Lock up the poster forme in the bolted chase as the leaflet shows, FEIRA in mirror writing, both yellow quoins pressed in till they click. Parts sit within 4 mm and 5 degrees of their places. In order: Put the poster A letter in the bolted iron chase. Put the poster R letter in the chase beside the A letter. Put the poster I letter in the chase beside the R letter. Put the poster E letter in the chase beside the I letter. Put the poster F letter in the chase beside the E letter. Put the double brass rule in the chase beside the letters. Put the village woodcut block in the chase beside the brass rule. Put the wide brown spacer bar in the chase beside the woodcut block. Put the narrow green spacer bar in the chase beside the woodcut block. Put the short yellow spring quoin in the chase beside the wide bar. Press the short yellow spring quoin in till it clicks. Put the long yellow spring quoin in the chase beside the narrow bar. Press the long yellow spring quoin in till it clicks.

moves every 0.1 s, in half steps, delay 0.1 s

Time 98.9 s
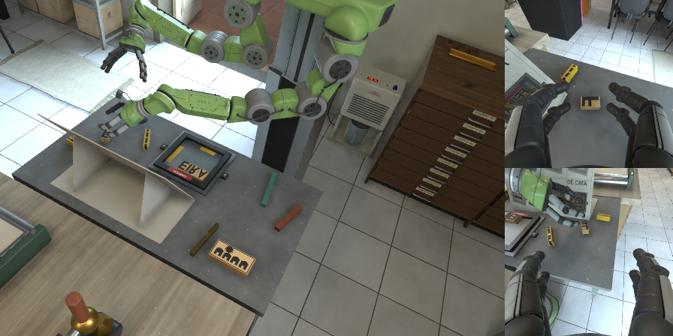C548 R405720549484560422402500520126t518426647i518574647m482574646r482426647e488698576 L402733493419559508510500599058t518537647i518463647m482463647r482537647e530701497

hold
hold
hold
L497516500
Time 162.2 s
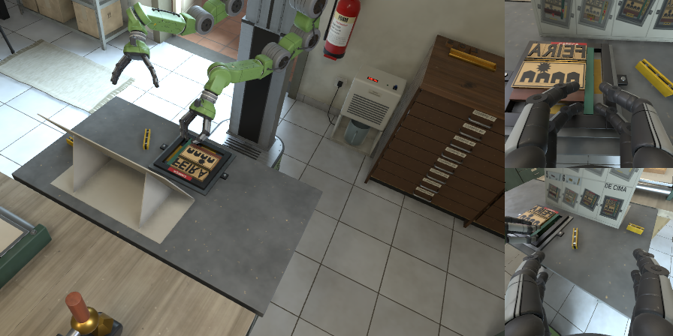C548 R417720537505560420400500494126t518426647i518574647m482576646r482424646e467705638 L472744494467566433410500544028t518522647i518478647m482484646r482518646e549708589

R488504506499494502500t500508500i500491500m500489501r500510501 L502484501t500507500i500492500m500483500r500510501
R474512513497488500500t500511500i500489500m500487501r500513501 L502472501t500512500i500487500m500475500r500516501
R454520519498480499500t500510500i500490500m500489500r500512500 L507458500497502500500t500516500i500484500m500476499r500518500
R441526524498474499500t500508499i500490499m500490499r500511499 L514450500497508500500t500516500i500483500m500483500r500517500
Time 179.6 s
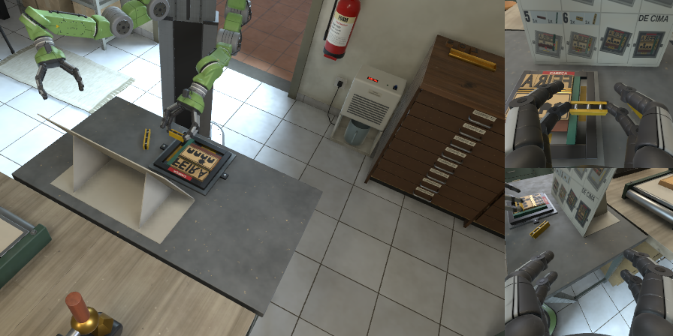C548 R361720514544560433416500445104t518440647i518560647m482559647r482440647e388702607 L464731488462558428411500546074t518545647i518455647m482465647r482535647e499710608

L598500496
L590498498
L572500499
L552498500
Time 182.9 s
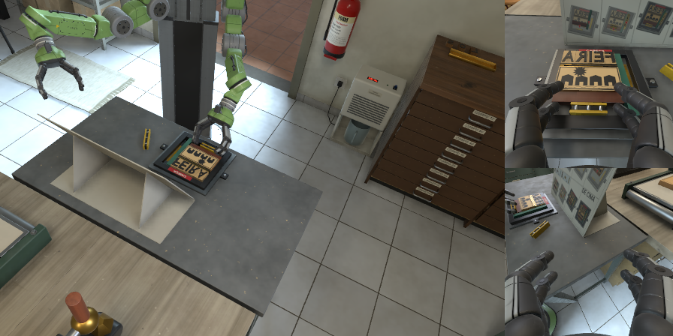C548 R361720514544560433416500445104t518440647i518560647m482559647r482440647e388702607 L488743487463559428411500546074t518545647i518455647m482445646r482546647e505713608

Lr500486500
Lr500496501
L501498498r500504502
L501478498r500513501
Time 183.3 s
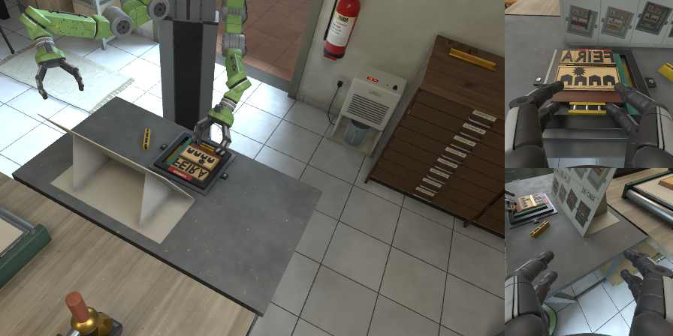C548 R361720514544560433416500445104t518440647i518560647m482559647r482440647e388702607 L488743487463559428411500546074t518545647i518455647m482446646r482535647e505713608

L501464498r500520500
Lr500514498
Lr500501498
Lr500494499
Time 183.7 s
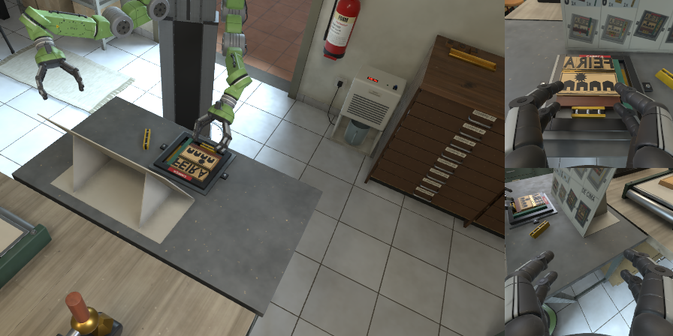C548 R361720514544560433416500445104t518440647i518560647m482559647r482440647e388702607 L488738486463559428411500546074t518545647i518455647m482446646r482551648e505711608

Lr500494500
L513494499498500499500r500496500
L531488495496500495500
L540490492496500492500
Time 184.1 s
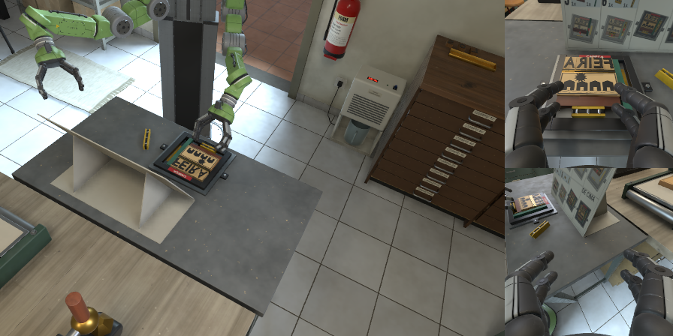C548 R361720514544560433416500445104t518440647i518560647m482559647r482440647e388702607 L489738486463559428411501546074t518545647i518455647m482446646r482546647e505711608

L541498490497500490500
L529508494497500493500
L514514498
L503520502
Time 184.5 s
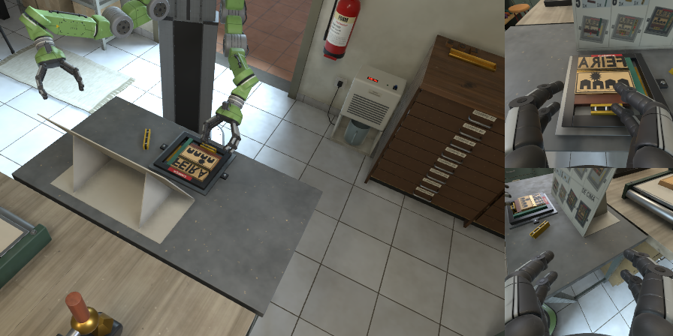C548 R361720514544560433416500445104t518440647i518560647m482559647r482440647e388702607 L497737484466559426411507546074t518545647i518455647m482446646r482545647e507711606

L500520503
L500528503
L500536503
L500538503r500500501
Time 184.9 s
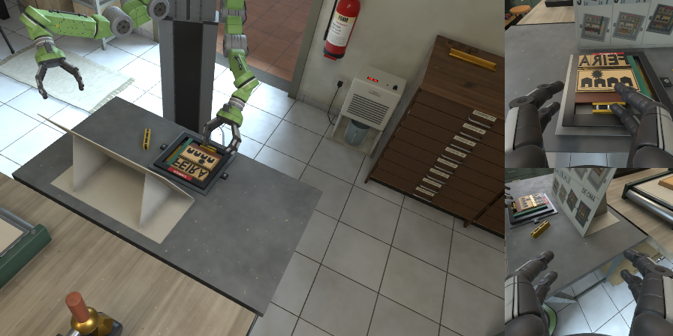C548 R361720515544560433416500445104t518440647i518560647m482559647r482440647e388702607 L497739484466557426411506546074t518545647i518455647m482446646r482544646e507712606

Lr500500503
L503536502r500500503
Lr500499503
Lt500503500i500497500m500506500r500503501
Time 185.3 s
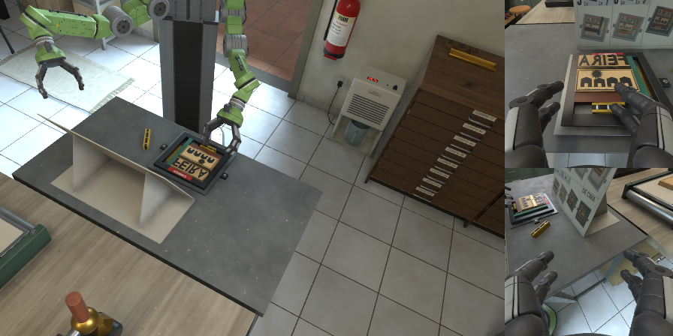C548 R361719515544560433416500445104t518440647i518560647m482559647r482440647e388702607 L497740484465557426411505546074t518545647i518455647m482446646r482544646e507712606

R513502492500496500500 L499528502t500508500i500492500m500501500r500510500
R530506489500488500500e497512490 L499514502r500512500e497504505
R548510485500480500500 L500494503r500514500e497496505
R562512482500472500500 L500470503r500515500
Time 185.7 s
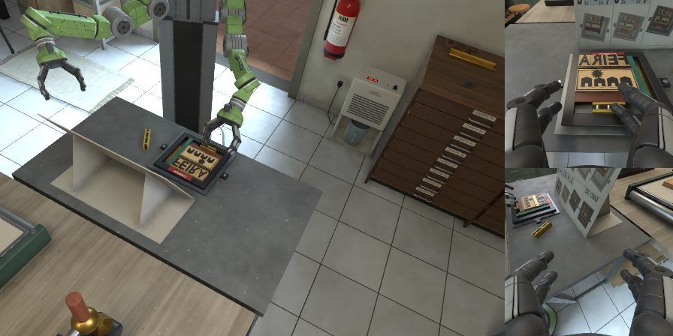C548 R363720514546560435419500442104t518440647i518560647m482559647r482440647e388703606 L497739484465558426411505545087t518552647i518449647m482448646r482545646e507712605

R578512480500464500500 L507446507r500513499
R591516479500458500500 L520432517500500500500r500500499
R599516475500456500500 L543436526502500504500r500495500
R606518472500452500500 L564446534504500505500
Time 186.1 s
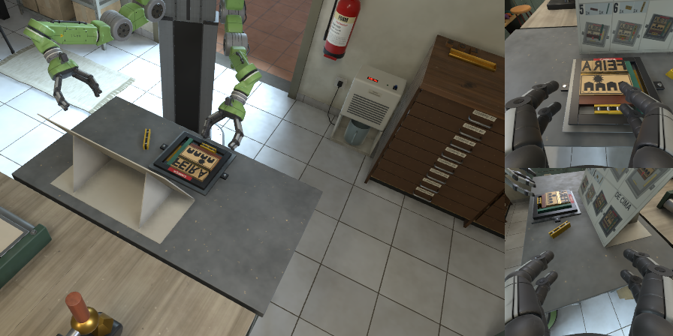C548 R380724509561560448435500424104t518440647i518560647m482559647r482440647e388703601 L499731485466559427411506546090t518553647i518447647m482447646r482559646e507709606

R610522470500450500500e502492467 L572462537504500505500e518498503
R610522470500452500500 L568472536505500503500e519502501
R609520472500452500500 L557478531505500503500r500499500
R606518472500452500500 L543482523
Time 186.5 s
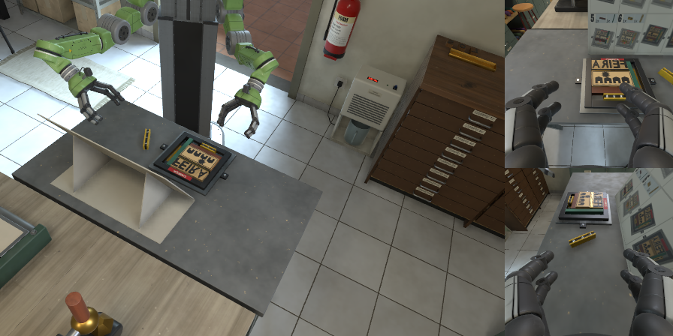C548 R403728503575560473466500406104t518440647i518560647m482559647r482440647e389700589 L512722492464560428411502545090t518553647i518447647m482447646r482554646e511708607

R596518475500458500500 L526492516502500501500
R585514477498464499500
R569512483498470499500
R551508487500478500500
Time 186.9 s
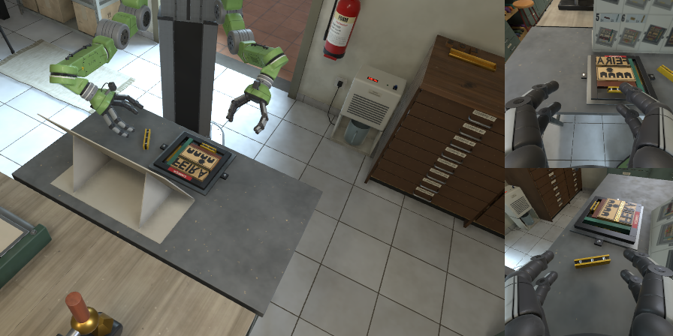C548 R424732498580560498498500400104t518440647i518560647m482559647r482440647e392696574 L519720495464560429411500545090t518553647i518447647m482447646r482553646e512706607

R529504494499488502500
hold
hold
hold
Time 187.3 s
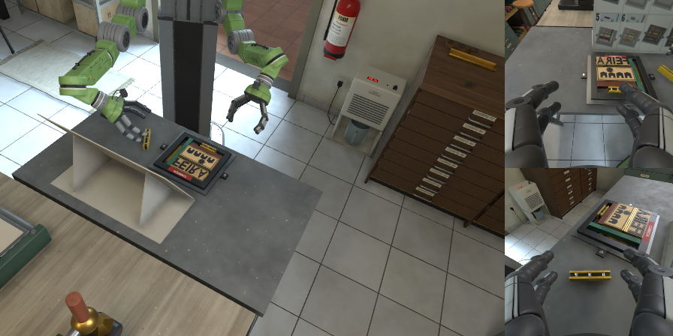C548 R431734496579560508509500400104t518440647i518560647m482559647r482440647e395694568 L519720495464560429411500545090t518553647i518447647m482447646r482553646e512706607

hold
R499500502
R497502500
L499498502
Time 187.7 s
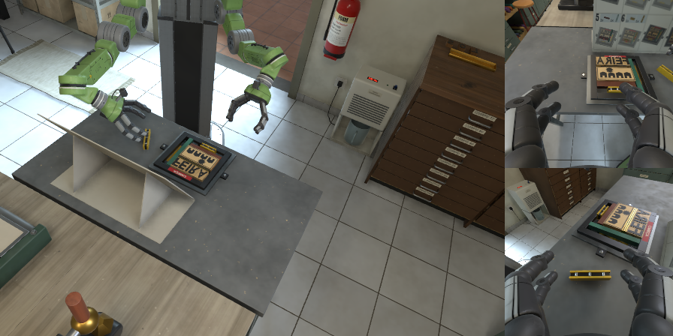C548 R431734496579560507509500400104t518440647i518560647m482559647r482440647e395694568 L518720495464560429411500545090t518553647i518447647m482447646r482553646e512706607

L499498502
hold
hold
R505514503
R510530503
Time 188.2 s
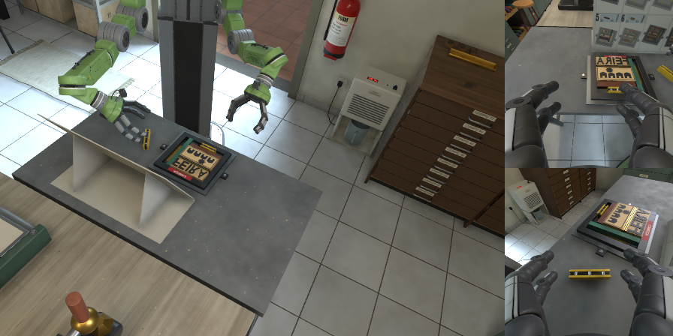C548 R431734496580560507509500400104t518440647i518560647m482559647r482440647e395694568 L518720495464560429411500545090t518553647i518447647m482447646r482553646e512706607

R515540503
R515540503
R512536504
R509528504
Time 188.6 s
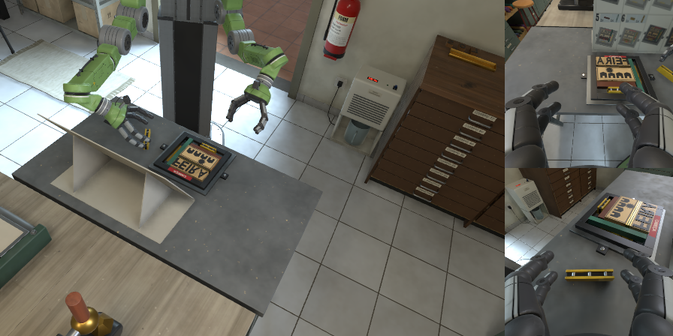C548 R433742496580560507509500400104t518440647i518560647m482559647r482440647e396698568 L518720495464560429411500545090t518553647i518447647m482447646r482553646e512706607

R505514503500502500500
hold
hold
hold
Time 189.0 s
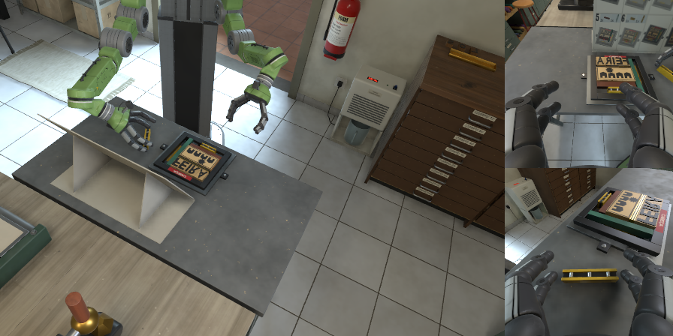C548 R435746496580560507508500400104t518440647i518560647m482559647r482440647e396700568 L518720495464560429411500545090t518553647i518447647m482447646r482553646e512706607

hold
Rm500485501r500516501
Rm500478502r500522502
Rm500480502r500520502
Rm500480501r500519501
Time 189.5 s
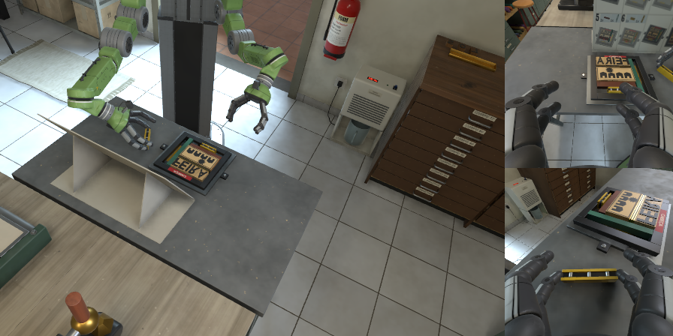C548 R435746496580560507508500400104t518440647i518560647m482551648r482449648e396700568 L518720495464560429411500545090t518553647i518447647m482447646r482553646e512706607

Rm500478500r500521500
Rm500478499
hold
hold
Rm500479499
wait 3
R500486503
R500472503
R503456500
R510450497500504500500
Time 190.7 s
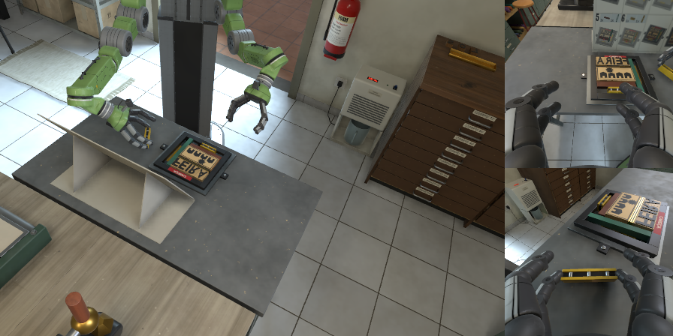C548 R435743496580560507508500400104t518440647i518560647m482550649r482450649e396699568 L518720495464560429411500545090t518553647i518447647m482447646r482553646e512706607

R524452490500514500500
R539464483500522500500
R549474479498528499500
R555484475498532499500
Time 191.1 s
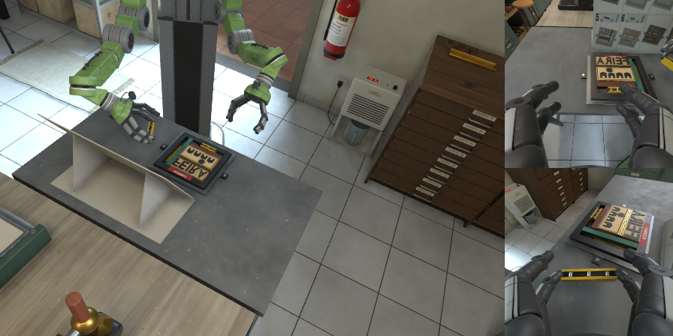C548 R439734493580560500499500400104t518440647i518560647m482550649r482450649e399697571 L518720495464560429411500545090t518553647i518447647m482447646r482553646e512706607

R561490472500534500500
R562494471500536500500
R561496470498536499500
R556496473498534499500
